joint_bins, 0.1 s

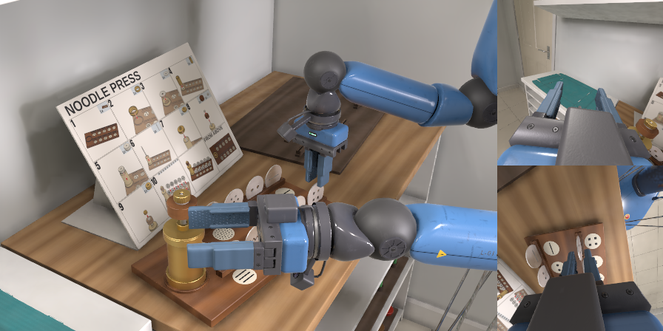R joints -17 1 109 -2 -111 137, 415 -120 94, -1 -4 -100, -86 51 -1, 18. L joints 15 -18 118 2 -10 -2, 532 336 269, 97 25 0, 25 -97 -1, 63. Torso joints 805. Base. Camera 384 842 670, 15 -85 -50, -98 -18 1

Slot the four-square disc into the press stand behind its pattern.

128 120 148 128 128 128 78 128 128 128 128 128 128 172 128 128 128 128
